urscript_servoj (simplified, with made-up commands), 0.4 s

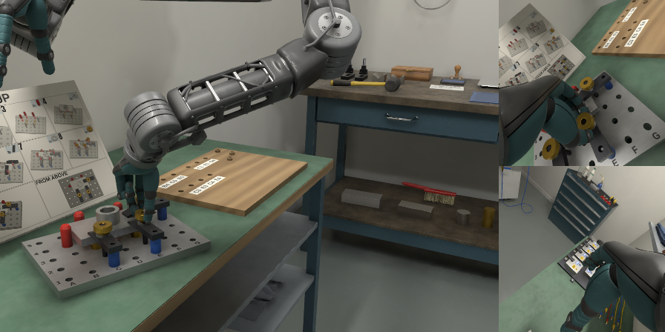R joints 47 7 -38 89 12 -93 37, 635 -47 371, 0 0 -100, 100 0 0, 96, tips 15 -12 123, 21 106 124, 4 106 125, -13 107 122. L joints 45 18 -75 70 88 -74 -93, 418 8 85, 0 0 -100, 69 73 0, 25, tips 15 -27 124, 23 -67 125, 6 -65 124, -10 -41 58. Torso joints 552. Base. Camera 1220 391 471, -92 -21 -32, -22 97 1
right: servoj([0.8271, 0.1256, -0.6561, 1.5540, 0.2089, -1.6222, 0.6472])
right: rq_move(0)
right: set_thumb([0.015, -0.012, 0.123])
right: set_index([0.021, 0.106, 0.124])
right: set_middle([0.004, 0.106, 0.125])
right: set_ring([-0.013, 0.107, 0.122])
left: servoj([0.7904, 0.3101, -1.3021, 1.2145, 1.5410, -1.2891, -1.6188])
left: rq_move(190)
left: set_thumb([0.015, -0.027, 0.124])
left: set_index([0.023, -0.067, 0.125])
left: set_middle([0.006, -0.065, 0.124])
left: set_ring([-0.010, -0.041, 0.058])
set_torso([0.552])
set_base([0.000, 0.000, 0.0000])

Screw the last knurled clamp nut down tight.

right: servoj([0.8249, 0.1260, -0.6564, 1.5551, 0.2088, -1.6214, 0.6479])
left: servoj([0.9465, 0.0213, -1.5159, 0.8813, 1.4969, -1.6795, -2.3674])
left: rq_move(230)
left: set_thumb([0.016, -0.038, 0.121])
left: set_index([0.023, -0.062, 0.124])
left: set_middle([0.006, -0.062, 0.123])
left: set_ring([-0.010, -0.042, 0.056])
set_base([0.000, 0.000, 0.0001])
